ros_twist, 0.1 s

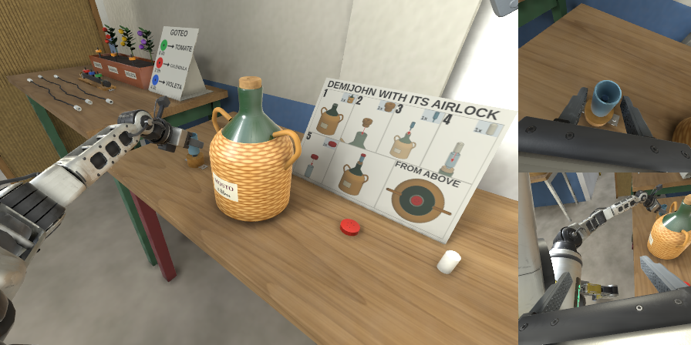R 219 8 443, -7 79 -61, 100 9 0, 110. L 599 570 81, 80 3 -60, 4 -100 0, 54. Base. Camera 117 44 431, 71 41 -56, 50 -87 0

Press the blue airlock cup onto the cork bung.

right_twist: {linear: {x: 0.000, y: 0.000, z: 0.000}, angular: {x: 0.00, y: 0.00, z: 0.00}}
right_gripper: {position: 0.110}
left_twist: {linear: {x: 0.038, y: 0.001, z: -0.049}, angular: {x: 0.00, y: 0.00, z: 0.00}}
left_gripper: {position: 0.054}
cmd_vel: {linear: {x: 0.000, y: 0.000}, angular: {z: 0.00}}
